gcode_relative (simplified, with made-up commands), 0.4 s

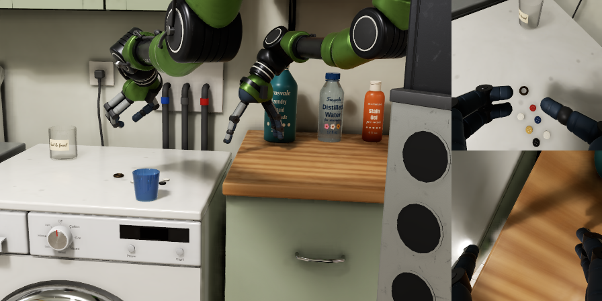R 602 -221 99, 4 -1 -100, -19 -98 0, 126, tips 0 -75 146, 12 74 147, -12 74 147. L 732 72 142, 59 7 -80, 12 -99 0, 32, tips 0 25 129, 12 -24 131, -12 -24 131. Camera -525 749 406, 77 -60 -23, -61 -79 1

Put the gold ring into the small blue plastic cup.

T1 G91 G1 X0.1 Y0.9 Z0.7 A-0.3 B-0.5 C-0.4 S126.1
T2 G91 G1 X-0.5 Y0.1 Z0.1 A0.0 B0.0 C0.0 S32.5
